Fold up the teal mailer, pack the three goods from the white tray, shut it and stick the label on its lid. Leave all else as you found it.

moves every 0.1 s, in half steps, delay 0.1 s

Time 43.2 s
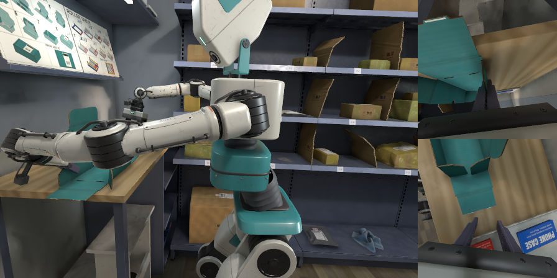C512 R400574535481597483411490545055e485501566 L382578446502558582400498504002e450531364

R500498500
R503498499
hold
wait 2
R500516500 L498500499507500500500
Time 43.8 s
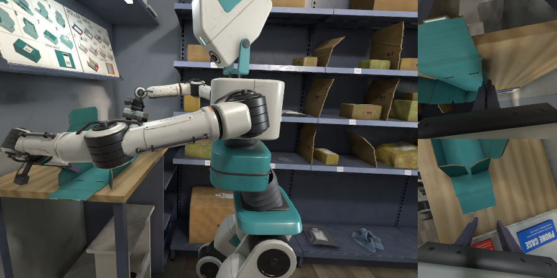C512 R400574535481597483411490545055e485500566 L382578446502558582400498504002e450531364

R503530499500502500500 L498498496514500500500
R507536500 L498496496519500500500
R506532494500502500500 L498498496518500502500
R502518478 L499504497512500500500
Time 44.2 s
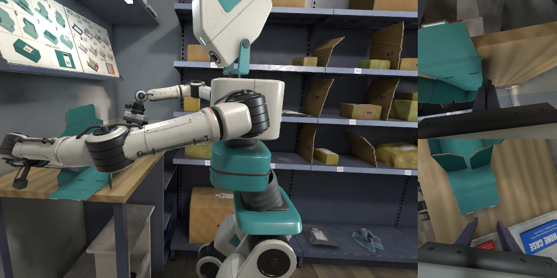C512 R401579535480597483411490545055e485502567 L382577446502551586400498504002e451534364

R497500460
R496478457501500503500e495482492
R499462464500502507500e506476499
R498448458499504513500 L501508506497500501500
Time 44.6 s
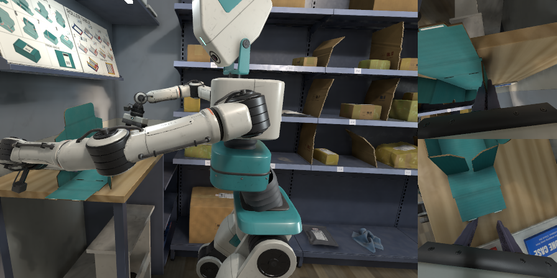C512 R401580529480597484412489546054e484501566 L381577445503548587400498504003e451535364

R497442453500506519500 L502508511492500502500e498488496
R499444442500508522500 L501508513489500502500
R499450435502508523500 L502510511486500503500
R499458431508508521500 L500510507
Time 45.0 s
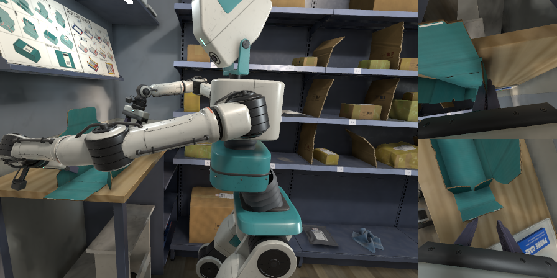C512 R401568519467593485416478549055e488496567 L382578445503553585400498505003e450532365

R499468428516506520500e474458467 L498510503491498504500
R499480423524504518500e454446442
R498488421529504514500e437450420 L499508502
R498500421531504508500
